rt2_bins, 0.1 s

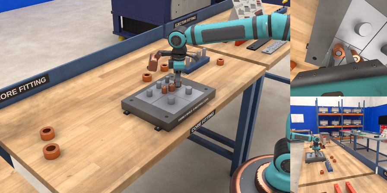R 587 174 927, 0 0 -100, -63 77 0, 33. Camera -150 1231 1619, 57 -64 -51, -75 -66 -2

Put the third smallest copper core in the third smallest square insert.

0 128 128 129 128 128 128 153
